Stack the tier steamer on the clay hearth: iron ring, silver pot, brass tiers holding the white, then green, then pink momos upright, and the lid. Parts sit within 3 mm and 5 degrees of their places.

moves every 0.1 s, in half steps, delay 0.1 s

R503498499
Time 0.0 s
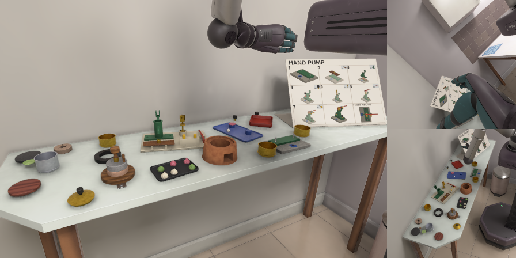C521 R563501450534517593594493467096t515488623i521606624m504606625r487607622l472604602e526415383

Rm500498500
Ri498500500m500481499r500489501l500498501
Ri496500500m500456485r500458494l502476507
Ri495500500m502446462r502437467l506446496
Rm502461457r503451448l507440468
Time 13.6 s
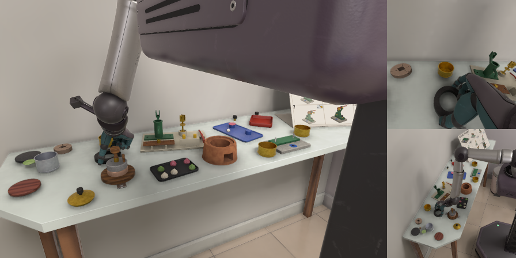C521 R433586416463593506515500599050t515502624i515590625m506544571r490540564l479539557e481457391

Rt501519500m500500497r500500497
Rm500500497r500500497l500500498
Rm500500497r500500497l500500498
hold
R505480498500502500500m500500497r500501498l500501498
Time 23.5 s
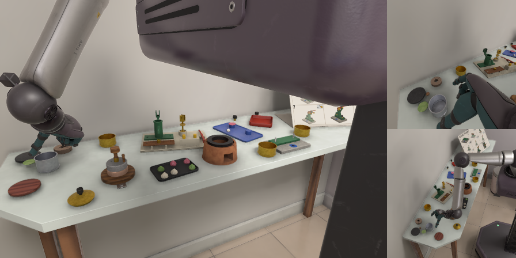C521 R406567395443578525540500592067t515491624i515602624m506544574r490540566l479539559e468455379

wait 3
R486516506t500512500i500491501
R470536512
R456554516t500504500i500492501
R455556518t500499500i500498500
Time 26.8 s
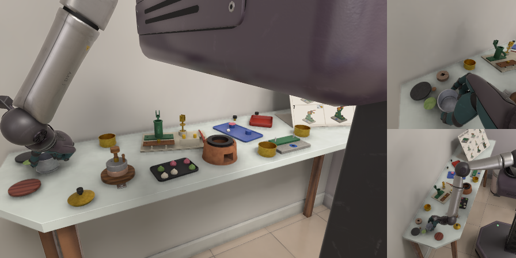C521 R396580399443578525540500592035t515511624i515579625m506544567r490540560l479540554e465469375

R503494499
R503472499m500500497l500501498
R508448502m500501498r499501498
R538434513500502500500
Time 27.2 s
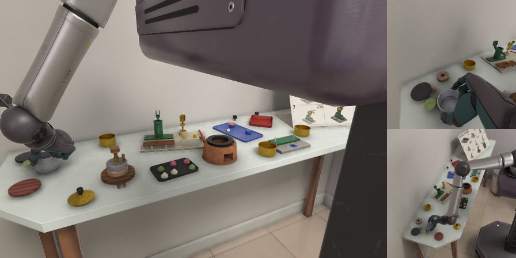C521 R397578399443578525540500592035t515511625i515579625m506544564r490541558l479541552e465468375

R575436524500504500500
R604446534500506500500m500501499r500502499l500501499
R614454539500506500500e556440553
R619460539500506500500
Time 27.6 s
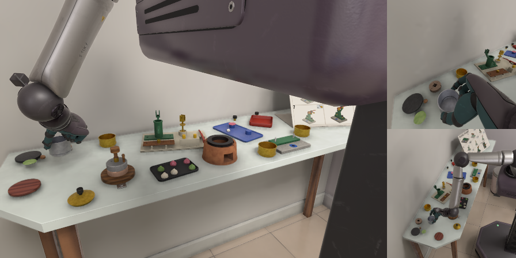C521 R409567403443578526542500591036t515511625i515579625m506545563r490542556l478542551e470456381

R622464538500506500500
R622468534500506500500
R624472529500506500500
R628476521500506500500
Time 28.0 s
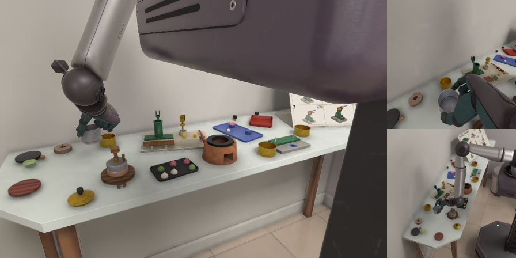C521 R429561410444578528545500589036t515511625i515579625m506546563r490543556l478542550e481446390

R630482513500506500500
R631488505500508500500
R631494498
R631498494500506500500
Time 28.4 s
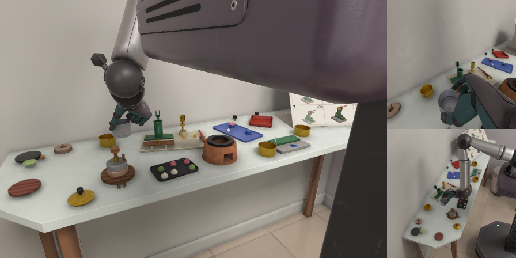C521 R451559412446578530548500587036t515511625i515579625m506546563r490543556l478542550e491440395

R632500490500506500500
R631498489500508500500
R631500487
R631500489500506500500
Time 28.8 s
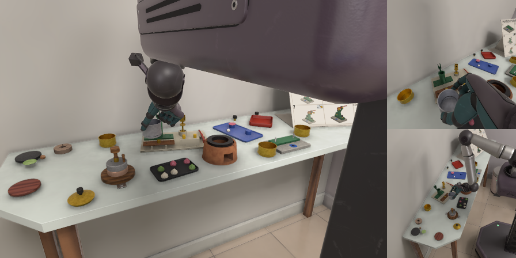C521 R474559411447578532552500586036t515511625i515579625m506546563r490543556l478542550e501439399

R631500489500506500500
R631500489500506500500
R630500487500506500500
R631500487500508500500
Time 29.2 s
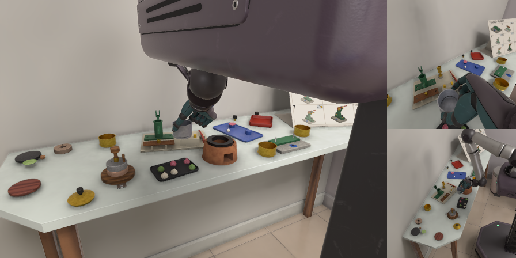C521 R496559409448578533554500584036t515511625i515579625m506546563r490543556l478542550e511441404

R631500489
R631500489500506500500
R627500487500506500500
R614500487500506500500
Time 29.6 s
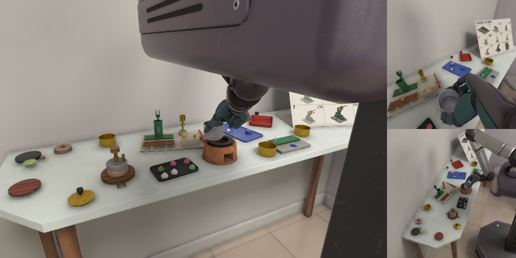C521 R519559408449578535557500582036t515511625i515579625m506546563r490543556l478542550e524444407

R597500490500506500500
R571500493
R549498496
R527498496
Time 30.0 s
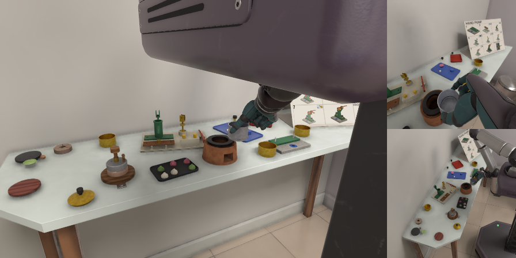C521 R534559407450578537560501580036t515511625i515579625m506546563r490543556l478542550e535446408

hold
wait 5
R498500499
hold
hold
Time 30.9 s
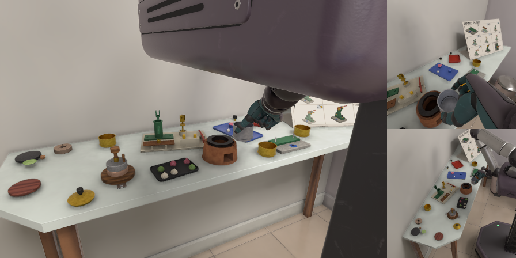C521 R537559406450578537560501580036t515511625i515579625m506546563r490543556l478542550e537446407

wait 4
R484502510
R466506523
R446510540
R436512548
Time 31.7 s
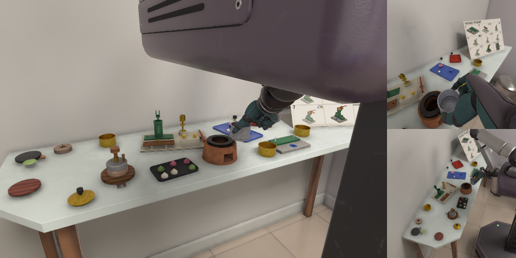C521 R534560408450578537560501580036t515511625i515579625m506546563r490543556l478542550e536446407

R439514546
R450514538
R470516521
R487516509
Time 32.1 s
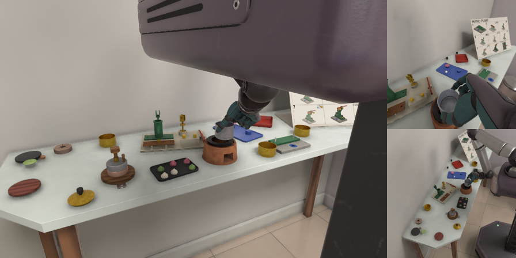C521 R524562416450578537560501580036t515511625i515579625m506546563r490543556l478542550e529444407

R497516501
R500514500
R501512498
R501510498
